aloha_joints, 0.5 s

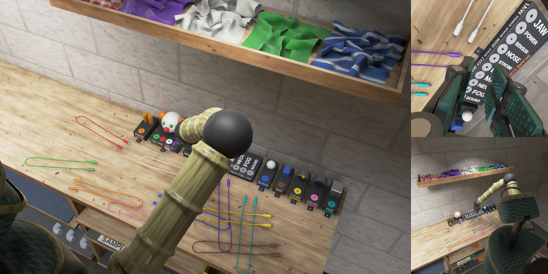R joints 131 21 24 107 -87 -37 149, 805 -210 1039, 36 -13 -92, 92 23 33, 26. Torso joints 746. Camera -117 -545 2249, 63 22 -75, 33 -95 0
[2.294, 0.375, 0.421, 1.868, -1.511, -0.649, 2.607, 0.23, 0.746]

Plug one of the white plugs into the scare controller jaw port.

[2.040, 0.487, 0.569, 1.578, -1.084, -0.854, 2.284, 0.23, 0.746]
